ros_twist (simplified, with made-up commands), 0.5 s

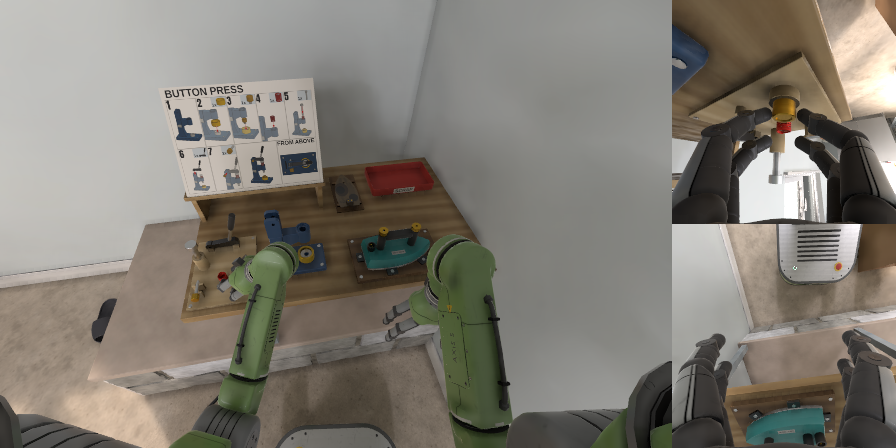R 335 -197 98, 0 0 -100, 0 100 0, 126, tips 18 -74 147, 18 74 147, -18 74 147, -18 -74 147. L 500 262 43, 30 60 -74, -89 45 0, 27, tips 18 22 146, 18 -21 147, -18 -22 147, -18 21 147. Base. Camera 110 -2 706, 66 -2 -75, -3 -100 0

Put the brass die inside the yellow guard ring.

right_twist: {linear: {x: 0.000, y: 0.000, z: 0.000}, angular: {x: 0.00, y: 0.00, z: 0.00}}
right_gripper: {position: 0.126}
right_thumb: {thumb_x: 0.000, thumb_y: 0.000, thumb_z: 0.000}
right_index: {index_x: 0.000, index_y: 0.000, index_z: 0.000}
right_middle: {middle_x: 0.000, middle_y: 0.000, middle_z: 0.000}
right_ring: {ring_x: 0.000, ring_y: 0.000, ring_z: 0.000}
left_twist: {linear: {x: 0.000, y: 0.000, z: 0.003}, angular: {x: 0.00, y: 0.00, z: 0.00}}
left_gripper: {position: 0.004}
left_thumb: {thumb_x: 0.000, thumb_y: -0.051, thumb_z: -0.026}
left_index: {index_x: 0.000, index_y: 0.071, index_z: -0.041}
left_middle: {middle_x: 0.000, middle_y: 0.071, middle_z: -0.039}
left_ring: {ring_x: 0.000, ring_y: -0.071, ring_z: -0.039}
cmd_vel: {linear: {x: 0.000, y: 0.000}, angular: {z: 0.000}}
